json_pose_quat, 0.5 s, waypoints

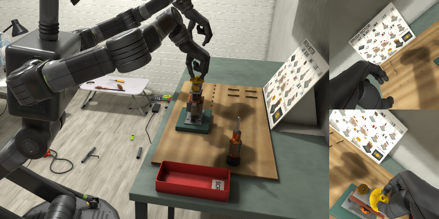R 562 7 199, 0 0 -100, 99 -17 0, 4, tips 15 33 124, 15 60 125, 6 44 71, -10 40 63, -21 39 56. L 585 286 254, 0 -1 -100, -98 21 0, 36, tips 15 -21 124, 24 -72 126, 6 -72 125, -10 -40 66, -21 -39 59. Base. Camera 452 -1085 601, 0 90 -44, 100 1 2
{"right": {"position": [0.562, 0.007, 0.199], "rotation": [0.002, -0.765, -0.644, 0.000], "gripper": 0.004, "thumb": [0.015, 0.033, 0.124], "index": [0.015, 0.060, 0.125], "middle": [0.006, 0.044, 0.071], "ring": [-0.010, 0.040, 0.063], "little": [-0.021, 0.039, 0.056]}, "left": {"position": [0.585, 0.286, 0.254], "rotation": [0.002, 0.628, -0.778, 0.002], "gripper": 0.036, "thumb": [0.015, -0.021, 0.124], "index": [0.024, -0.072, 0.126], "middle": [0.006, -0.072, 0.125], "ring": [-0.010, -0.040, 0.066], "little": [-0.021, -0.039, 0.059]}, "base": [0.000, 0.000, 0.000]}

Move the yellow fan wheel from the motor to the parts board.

{"right": {"position": [0.562, 0.006, 0.215], "gripper": 0.000, "thumb": [0.016, 0.048, 0.120], "index": [0.018, 0.046, 0.121], "middle": [0.007, 0.044, 0.065], "ring": [-0.010, 0.041, 0.057], "little": [-0.021, 0.040, 0.052]}, "left": {"position": [0.585, 0.285, 0.253], "middle": [0.007, -0.072, 0.125]}}
